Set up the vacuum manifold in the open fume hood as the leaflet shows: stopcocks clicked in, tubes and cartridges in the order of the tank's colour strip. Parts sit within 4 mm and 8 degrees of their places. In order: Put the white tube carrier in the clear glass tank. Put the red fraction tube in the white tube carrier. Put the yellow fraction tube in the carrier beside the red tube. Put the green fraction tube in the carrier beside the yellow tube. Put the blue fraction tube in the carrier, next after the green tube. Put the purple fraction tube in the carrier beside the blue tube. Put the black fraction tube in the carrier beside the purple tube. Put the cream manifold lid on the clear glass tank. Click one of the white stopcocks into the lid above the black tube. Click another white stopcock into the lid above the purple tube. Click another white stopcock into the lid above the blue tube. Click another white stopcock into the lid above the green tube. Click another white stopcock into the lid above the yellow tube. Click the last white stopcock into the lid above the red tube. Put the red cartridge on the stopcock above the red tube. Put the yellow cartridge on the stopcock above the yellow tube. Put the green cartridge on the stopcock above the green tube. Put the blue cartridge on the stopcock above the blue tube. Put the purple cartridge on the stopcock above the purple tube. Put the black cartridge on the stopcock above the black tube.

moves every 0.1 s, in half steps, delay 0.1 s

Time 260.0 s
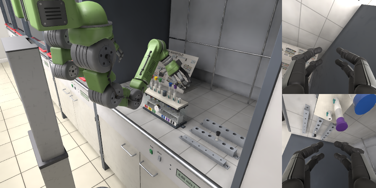C527 R560609487563574477535499594027t518478646i518521647m482521646r482479646e485608450 L451608605517591538409500541037t519526647i518474647m482474647r482526647e416600527

R556538433500500500500
R554544435
R553552437
R551556437
R549558439500498500500
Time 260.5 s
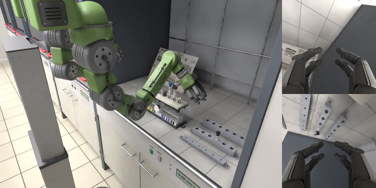C527 R576621469563574477535499594027t518478646i518521647m482521646r482479646e488615439 L451608605517591538409500541037t519526647i518474647m482474647r482526647e416600527

R549558439
R549560439500500500500
R545560442
R543556444
R538546452
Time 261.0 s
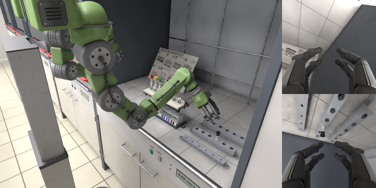C527 R590638453562575477535500594027t518478646i518521647m482521646r482479646e489620431 L451608605517591538409500541037t519526647i518474647m482474647r482526647e416600527

R527534465
R514518481
R505506491
hold
hold
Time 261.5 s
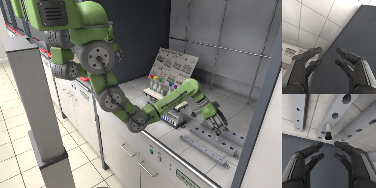C527 R597646445563575477535500594027t518478646i518521647m482521646r482479646e490621427 L452608605517591538409500541037t519526647i518474647m482474647r482526647e416600527

hold
hold
R496514498
R496530498
R496534498
R498528498t500502500i500497500m500498500r500502500
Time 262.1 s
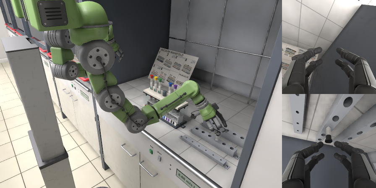C527 R596649445563575477535500594027t518478646i518521647m482521646r482479646e489621427 L451608605517591538409500541037t519526647i518474647m482474647r482526647e416600527

R498518498t500505500i500495500m500495500r500505500
Ri500495500
R498500498t500505500i500495500m500495500r500505500
Rt500505500i500495500m500495500r500505500
Rt500504500i500495500m500495500r500505500
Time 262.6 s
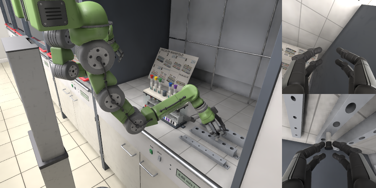C527 R596654445563575477535500594017t518484646i518516647m482516647r482483646e488622427 L451608605517591538409500541037t519526647i518474647m482474647r482526647e416600527

Rt500499500i500499500m500495500r500505500
Rt500502499i500495498m500497499r500502499
Rt500506498i500492497m500495498r500505498
R500496498i500493497
R500478498t500506498i500493497
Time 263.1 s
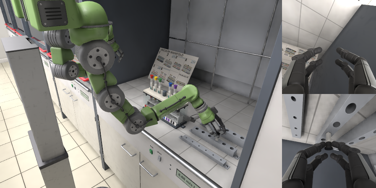C527 R596654445563575477535500594013t518485647i518514647m482510646r482490646e488622427 L451608605517591538409500541037t519526647i518474647m482474647r482526647e416600527

R498458498
R498440498
R498424498
R498410500
R494402505
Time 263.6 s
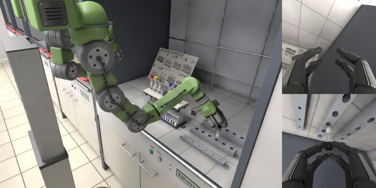C527 R596641445563574477535499594012t518486647i518514646m482508645r482492645e491620428 L451608605517591538409500541037t519526647i518474647m482474647r482526647e416600527

R480404520
R463416537
R449434555
R438452566
R432462570
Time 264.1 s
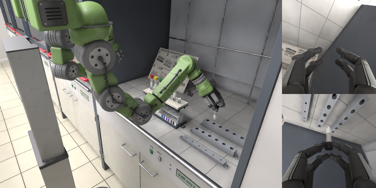C527 R589618453563574477534499594012t518486647i518514646m482508645r482492645e494614434 L452608605517591538409500540037t519526647i518474647m482474647r482526647e416600527

R432464570
R432464570
R432466570
R432470572
R432474574
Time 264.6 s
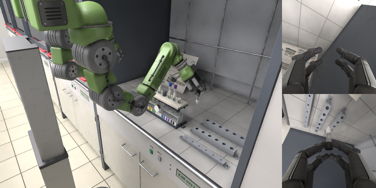C527 R571608473563574477535499594012t518486647i518514646m482508645r482492645e489610444 L451608605517591538409500540037t519526647i518474647m482474647r482526647e416600527

R434484572
R440496568
R458512546
R478524520
R492520505
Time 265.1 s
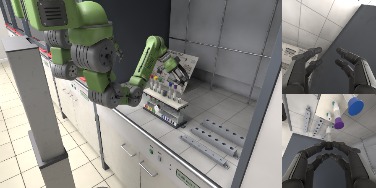C527 R555605491563574477535500594012t518486647i518514646m482508645r482492645e483605453 L451608606517591538409500540037t519526647i518474647m482474647r482526647e416600527

hold
hold
hold
R498506496
R498516496498500500500
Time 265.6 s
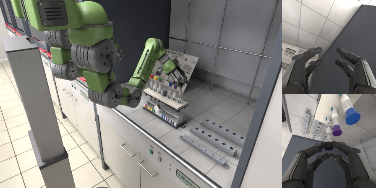C527 R554608492563574477535500594012t518486647i518514646m482508645r482492645e483607453 L451608605517591538409500541037t519526647i518474647m482474647r482526647e416600527

R498520498
R498520498
R500518496
R500516496
R500508496
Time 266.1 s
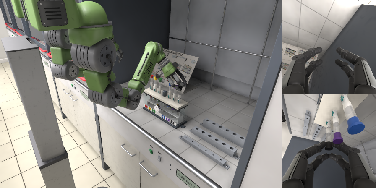C527 R554613492563574476535501594012t518486647i518514646m482508645r482492645e482609452 L451608606517591538409500541037t519526647i518474647m482474647r482526647e416600527

hold
hold
Rt500503499i500497499
Rt501500500i500499500
Rt500499500i500501500m500501500r500499500
Rt500498500i500501500m500502500r500498500
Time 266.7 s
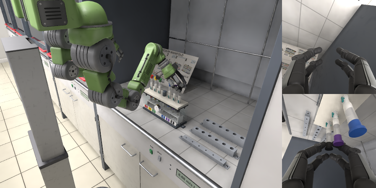C527 R554614492563574476535501594013t518486647i518515647m482508645r482492645e482610451 L451608606517591538409500541037t519526647i518474647m482474647r482526647e416600527

Rt500498500i500502500m500503500r500497500
Rt500497500i500503500m500504500r500496500
Rt500495500i500505500m500509501r500491501
Rm500509501r500491501
Rm500508501r500493501
